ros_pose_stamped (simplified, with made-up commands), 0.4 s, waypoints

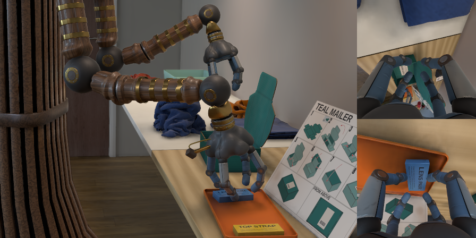R 634 -390 836, 28 12 -95, 33 92 21, 65, tips 0 -45 178, 46 3 178, 0 40 177, -39 0 177. L 581 211 1022, 32 -19 -93, 57 82 2, 40, tips 0 30 179, 30 0 178, 0 -30 178, -29 0 179. Base. Camera 615 -1854 1323, -10 97 -20, 99 11 3
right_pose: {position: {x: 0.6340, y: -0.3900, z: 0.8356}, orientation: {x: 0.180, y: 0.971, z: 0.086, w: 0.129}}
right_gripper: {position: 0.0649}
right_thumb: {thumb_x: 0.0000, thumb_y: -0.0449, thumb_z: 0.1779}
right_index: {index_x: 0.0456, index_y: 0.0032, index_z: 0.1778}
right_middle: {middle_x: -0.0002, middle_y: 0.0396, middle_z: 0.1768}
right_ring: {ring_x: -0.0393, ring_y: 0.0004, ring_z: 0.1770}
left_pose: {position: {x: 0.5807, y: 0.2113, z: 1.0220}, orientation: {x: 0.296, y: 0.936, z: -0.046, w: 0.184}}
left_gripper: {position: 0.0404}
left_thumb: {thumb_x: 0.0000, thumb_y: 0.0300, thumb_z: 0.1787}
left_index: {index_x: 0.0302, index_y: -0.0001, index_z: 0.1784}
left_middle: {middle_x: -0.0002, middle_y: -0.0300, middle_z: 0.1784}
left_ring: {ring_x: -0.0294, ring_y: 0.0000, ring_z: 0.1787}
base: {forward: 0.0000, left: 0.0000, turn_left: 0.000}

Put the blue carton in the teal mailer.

right_pose: {position: {x: 0.6341, y: -0.3904, z: 0.8460}, orientation: {x: 0.181, y: 0.971, z: 0.088, w: 0.130}}
right_gripper: {position: 0.0502}
right_thumb: {thumb_x: 0.0000, thumb_y: -0.0413, thumb_z: 0.1770}
right_index: {index_x: 0.0396, index_y: -0.0026, index_z: 0.1767}
right_middle: {middle_x: -0.0002, middle_y: 0.0396, middle_z: 0.1770}
right_ring: {ring_x: -0.0392, ring_y: 0.0004, ring_z: 0.1770}
left_pose: {position: {x: 0.5808, y: 0.2112, z: 1.0219}, orientation: {x: 0.296, y: 0.936, z: -0.046, w: 0.183}}
left_gripper: {position: 0.0401}
left_thumb: {thumb_x: 0.0000, thumb_y: 0.0305, thumb_z: 0.1787}
left_index: {index_x: 0.0301, index_y: 0.0000, index_z: 0.1784}
left_middle: {middle_x: -0.0003, middle_y: -0.0305, middle_z: 0.1787}
left_ring: {ring_x: -0.0300, ring_y: 0.0003, ring_z: 0.1782}
base: {forward: 0.0002, left: 0.0000, turn_left: 0.000}
